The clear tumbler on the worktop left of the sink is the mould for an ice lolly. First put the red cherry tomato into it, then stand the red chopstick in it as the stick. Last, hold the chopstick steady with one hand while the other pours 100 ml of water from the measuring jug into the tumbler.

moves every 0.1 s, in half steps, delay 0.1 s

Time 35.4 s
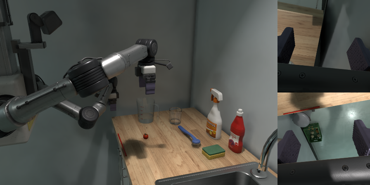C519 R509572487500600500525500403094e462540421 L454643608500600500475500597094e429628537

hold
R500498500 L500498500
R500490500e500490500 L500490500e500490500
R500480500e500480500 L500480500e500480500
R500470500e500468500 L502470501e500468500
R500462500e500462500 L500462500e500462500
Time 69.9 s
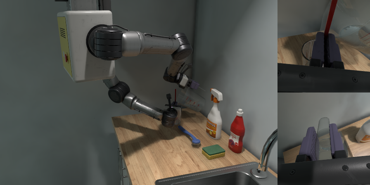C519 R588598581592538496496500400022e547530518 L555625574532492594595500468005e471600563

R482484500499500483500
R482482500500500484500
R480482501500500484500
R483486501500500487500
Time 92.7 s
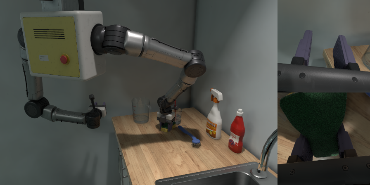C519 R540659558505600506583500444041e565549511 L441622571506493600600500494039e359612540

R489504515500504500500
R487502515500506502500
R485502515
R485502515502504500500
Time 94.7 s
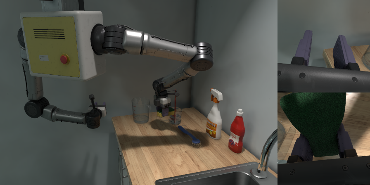C519 R533629557507600505549501413041e570538499 L441622571506493600600500494039e359612540

R487440527498540500500
R488444533500540500500
R488450537500538500500
R490454544500538500500
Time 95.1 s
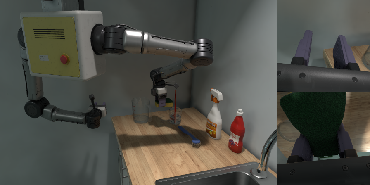C519 R531619562508600502526500403041e570535502 L441622571506493600600500494039e359612540

R491458550500538500500
R493460556500540500500
R493464562500540500500
R496470568500538500500
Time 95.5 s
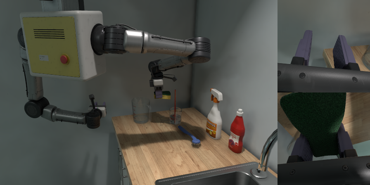C519 R529609574508600499494500400041e569534512 L441622571506493600600500494039e359612540

R502480578500538500500
R509492587500538498500
R516522581500538498500e474512565
R518552569502538500500
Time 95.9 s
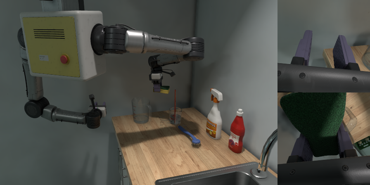C519 R531608591508600497467499406041e564535525 L441622571506493600600500494039e359612540

R519576555502538500500
R517590547500538500500
R516598537500538498500
R514600531502538498500
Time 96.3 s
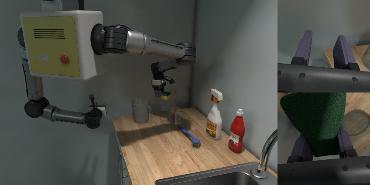C519 R534625602506600494442499419041e557545534 L441622571506493600600500494039e359612540

R513602523502538498500
R509602517502538500500
R506598506502538500500
R504592496500536498500
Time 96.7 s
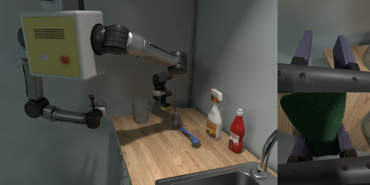C519 R536645606504600494421499438041e548557540 L441622571506493600600500494039e359612540

R501576486500530498500
R497554480500522500500
R497532478500516500500
R497518480500510500500
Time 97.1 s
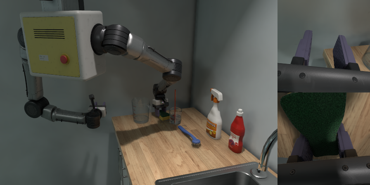C519 R536658602503600493412500453041e544564540 L441622571506493600600500494039e359612540

R497510486500506500500
R497506488
hold
R498504494500500500500
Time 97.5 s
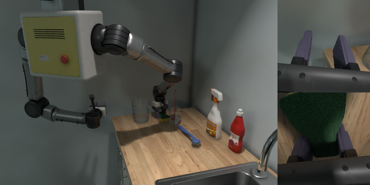C519 R535659600503600493410500456041e545565538 L441622571506493600600500494039e359612540

hold
hold
R506502504
R515502511
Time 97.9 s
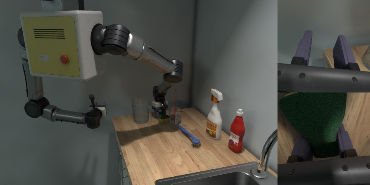C519 R535659600503600493410500456041e545565538 L441622571506493600600500494039e359612540

R523502519
R531502522
R535502524
R537502522
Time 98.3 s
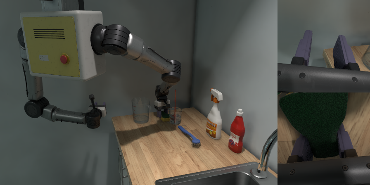C519 R541659604503600492410499456041e542565541 L441622571506493600600500494039e359612540

R539502522
R541502520
R539502516
R537502514
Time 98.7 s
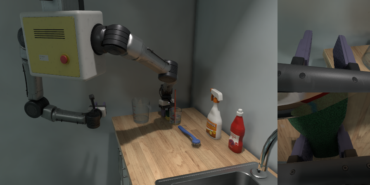C519 R549659608503600492410499456041e538566545 L441622571506493600600500494039e359612540

R533502512
R526500509
R512492509
R500480508
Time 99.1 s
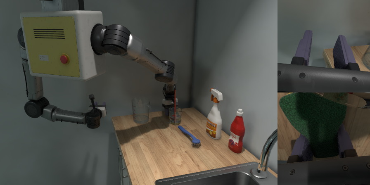C519 R554659610503600492410499456041e535567548 L441622571506493600600500494039e359612540

R489468509500498500500
R484456507500496500500
R474436503500496500500
R464416492500496500500
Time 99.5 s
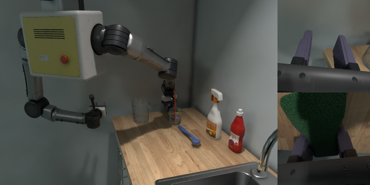C519 R550649611504600493411500454041e542561545 L441622571506493600600500494039e359612540

R459406476500494500500
R456410458500494502500e565438453
R453418439498494502500
R454424427498494502500
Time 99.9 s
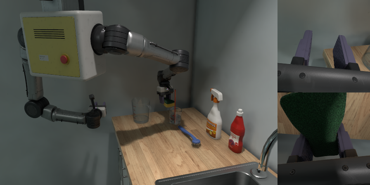C519 R541631604504600494413500450041e555548535 L441622571506493600600500494039e359612540

R456432416498494500500
R461444406498494500500
R467458398498494502500
R474474390498492502500
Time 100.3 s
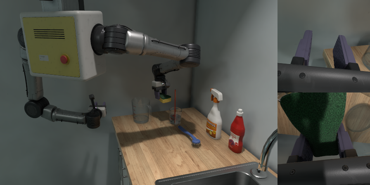C519 R533618585505600494416501446041e564541520 L441622571506493600600500494039e359612540

R490498387498486502500
R504516388500478500500
R524524393500470500500
R537522400500464500500
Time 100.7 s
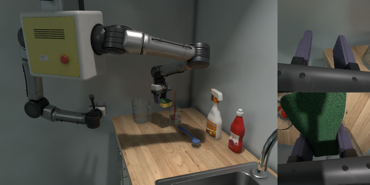C519 R533620562506600495424501434041e569539502 L441622571506493600600500494039e359612540

R549520405498462502500
R553518409498460500500
R557518413500460500500
R557518415500462500500
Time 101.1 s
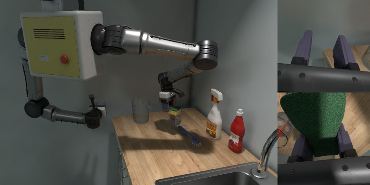C519 R543623545507600495443500418041e571536487 L441622571506493600600500494039e359612540

R561518415500462500500
R563518417500462500500
R562518419500460500500
R562520421500460500500
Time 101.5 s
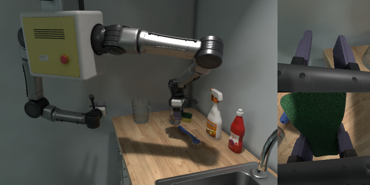C519 R555627528507600497468500405041e569530470 L441622571506493600600500494039e359612540

R564522421500460500500
R564524421500462500500
R564526425500462500500
R562530427500462500500
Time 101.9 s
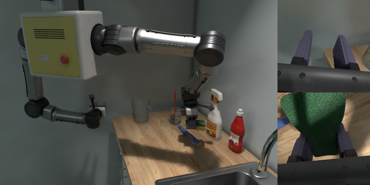C519 R569632511508600500496500400041e567525459 L441622571506493600600500494039e359612540

R562536429500462500500
R558542433500462500500
R553550443500468500500
R545556452500474498500
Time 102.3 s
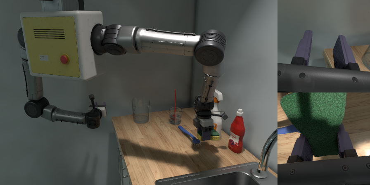C519 R582641495507600502525500403041e566524457 L441622571506493600600500494039e359612540

R530558468500484498500
R517556481500492500500
R508536492
hold
